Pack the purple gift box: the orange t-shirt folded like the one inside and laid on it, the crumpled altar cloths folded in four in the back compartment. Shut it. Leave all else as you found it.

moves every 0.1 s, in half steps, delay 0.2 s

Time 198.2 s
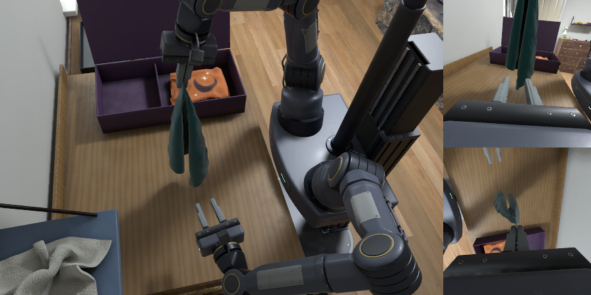C555 R482652397480598495405480478002e550623448 L497716354461514591592500539030e581658298

hold
hold
hold
hold
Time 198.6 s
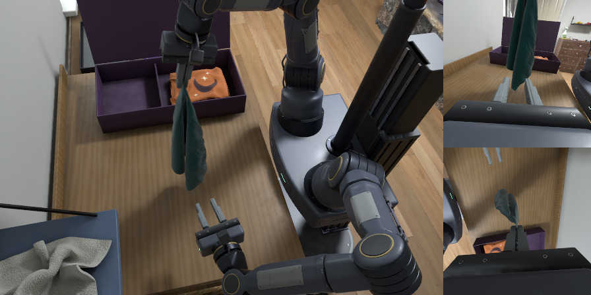C555 R482652397480598495405480478002e550623448 L497716354461514591592500539030e581658298

hold
hold
hold
hold
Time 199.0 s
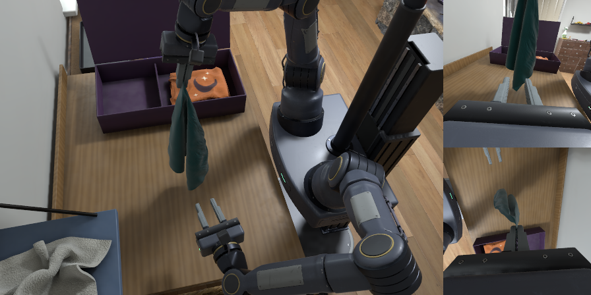C555 R482652397480598495405480478002e550623448 L497716354461514591592500539030e581658298

hold
hold
hold
hold
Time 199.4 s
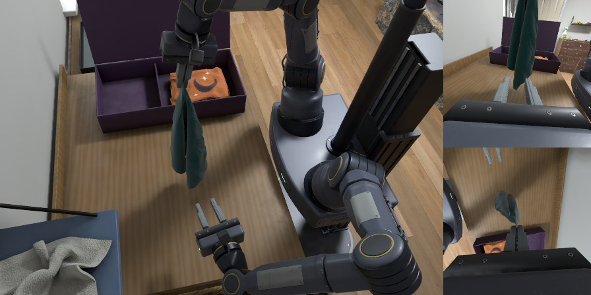C555 R482652397480598495405480478002e550623448 L497716354461514591592500539030e581658298

hold
hold
hold
hold
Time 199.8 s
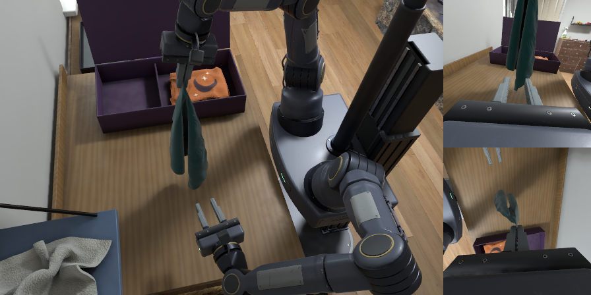C555 R482652397480598495405480478002e550623448 L497716354461514591592500539030e581658298

hold
hold
hold
hold
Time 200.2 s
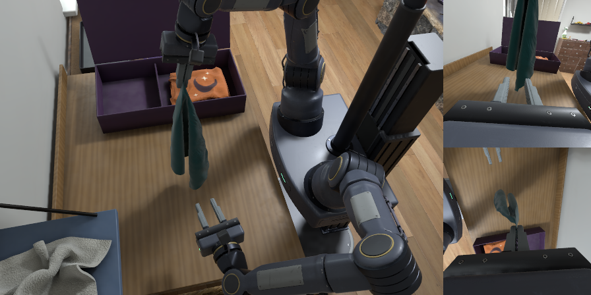C555 R482652397480598495405480478002e550623448 L497716354461514591592500539030e581658298

hold
hold
hold
hold
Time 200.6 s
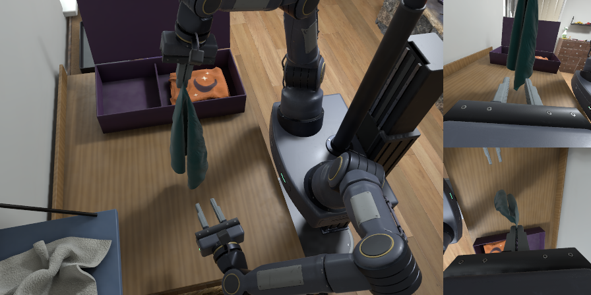C555 R482652397480598495405480478002e550623448 L497716354461514591592500539030e581658298

hold
hold
hold
hold
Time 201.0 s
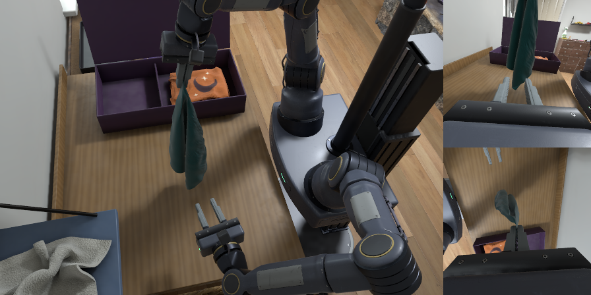C555 R482652397480598495405480478002e550623448 L497716354461514591592500539030e581658298

R500500503497506500500 L503498505500498500500
R502498501497514500500 L505498507498494499500
R502498501494520501500 L505498509497492497500
R502498501494522501500 L504498508497492497500
R502498501496524499500 L505496509497492497500
R500498500494526498500e503504484 L505496509495492496500
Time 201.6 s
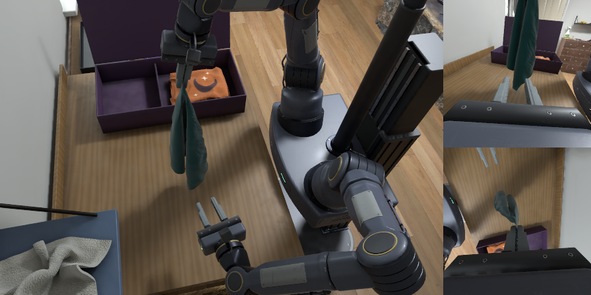C555 R482652397479598495403479489002e550623448 L498716355458516589590499543030e582656299

R500498500494528498500 L507496511495492496500
R500498500493530499500 L506496512497490497500
R500498500493532499500 L504496511497488497500
R500498500493532499500 L506496512495488496500
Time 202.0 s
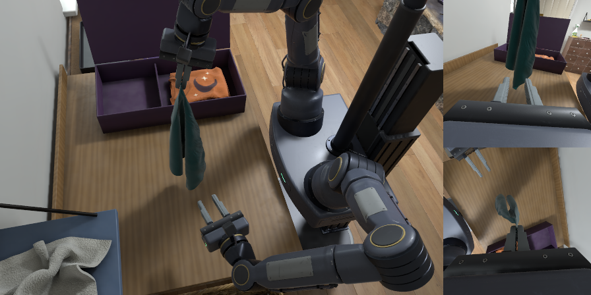C555 R482652397480598495402480509002e551624445 L499716357453519586588498548030e585652302

R501498498493534499500 L507496513495490496500
R501498498493536499500 L507496513495490496500
R500498500494536498500 L507496511495488496500
R500498500493536497500 L506496512495488496500
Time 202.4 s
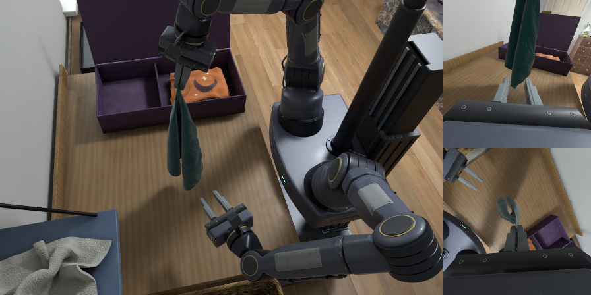C555 R482652396479598495407482533002e551624444 L500715359447523581583498555030e588648305

R500498500491538498500 L507496513495488496500
R500498500491538498500 L509496515494486495500
R501498498493538499500 L507496513494486495500
R500498500491538498500 L507496513495488496500
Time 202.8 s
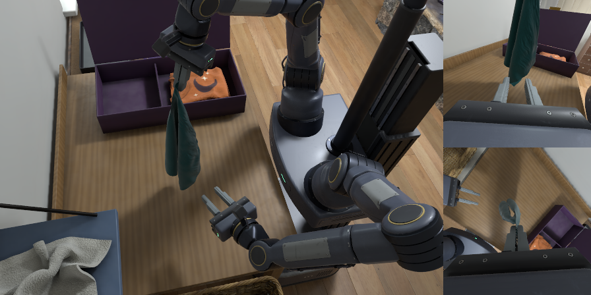C555 R481652395480598495419486558002e551625442 L501715361440527576578497563030e592643308

R501498498491538498500 L507496513495488496500
R500498500491540498500 L507496513495486496500
R500498500493538499500 L507496513494486495500
R500498500493538499500 L507496513494488495500
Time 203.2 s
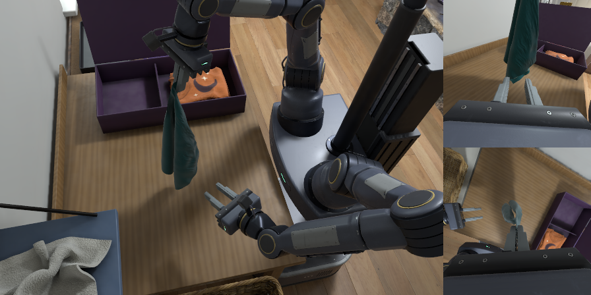C555 R481652394480598496438491578002e551625440 L502714364434532568571497570030e594639313

R501498498491538498500 L506496515495488496500
R500498497491538498500 L506496515495488496500
R498498499491536498500 L507496513495488496500
R500498500493536499500 L507496513495488496500
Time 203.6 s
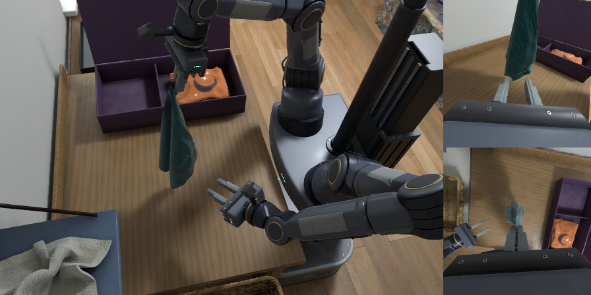C555 R481652393479598496462496593002e551626438 L503714366429536561564498576030e596635318

R501496498493536499500 L507496513495488496500
R501498498493534499500 L507496513495490496500
R500498500493532499500 L507496511497490495500
R502498501494530498500 L506496512495490496500
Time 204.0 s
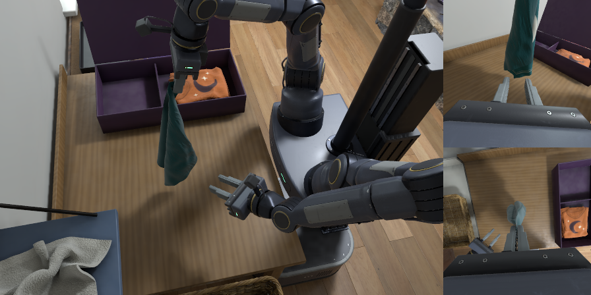C555 R480651393479598496487501599002e551627437 L504713368426541553557499582030e598630324

R503498500494528498500 L506496512497490497500
R500498500494526498500e502504488 L505496509497490497500
R500498500493526499500 L505496509497492497500
R500498500494524501500 L505498509497492497500
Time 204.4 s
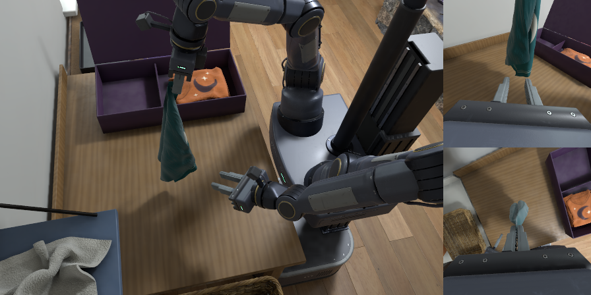C555 R480652392480598496509506599002e550627435 L505713370423544546551499586030e599627330

R502498501496522499500 L507498508497492497500
R502498501496518499500 L505498507497494497500
L502498504
L502498504
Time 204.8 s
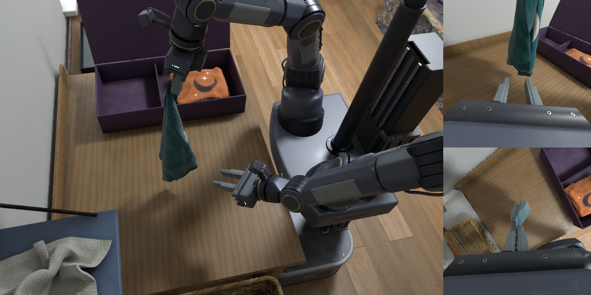C555 R480651392480598496526509596002e551628434 L506713372421546541546500589030e600625335

hold
hold
hold
R502498501500502500500
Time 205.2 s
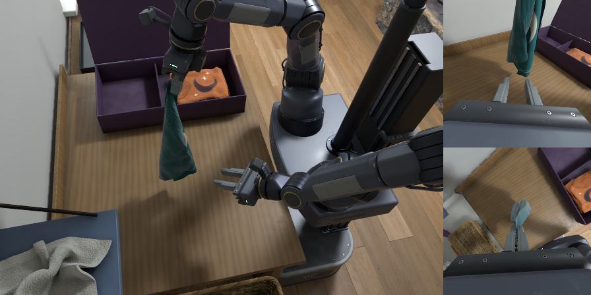C555 R480651392479598496528510596002e551628434 L506713372421547540546500589030e600625335

hold
hold
R502500504
hold
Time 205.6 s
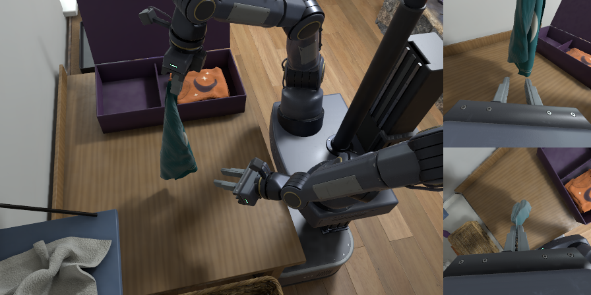C555 R480651391480598496529510595002e550628433 L506713372421547540546500589030e600625335

hold
hold
hold
hold
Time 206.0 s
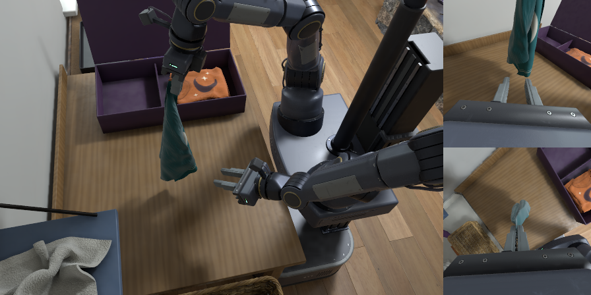C555 R480651392480598496529510595002e551628434 L506713372421547540546500589030e600625335

hold
hold
hold
hold
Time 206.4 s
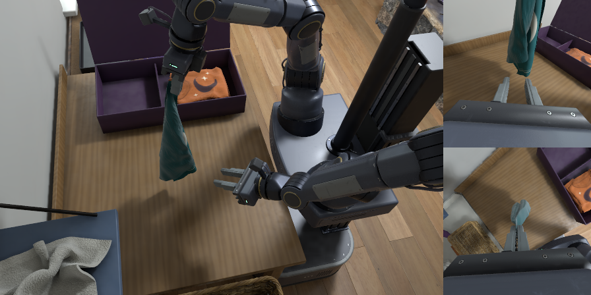C555 R480651392480598496529510595002e551628434 L506713372421547540546500589030e600625335

hold
hold
hold
hold
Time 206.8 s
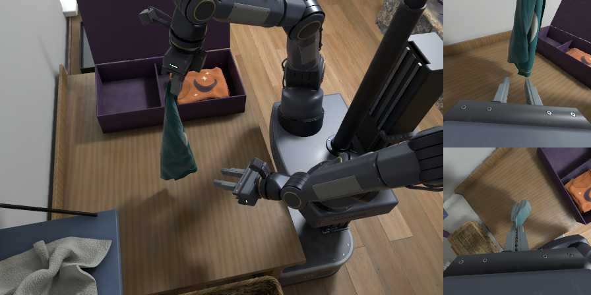C555 R480651392480598496529510595002e551628434 L506713372421547540546500589030e600625335

hold
hold
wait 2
Le498498506
hold
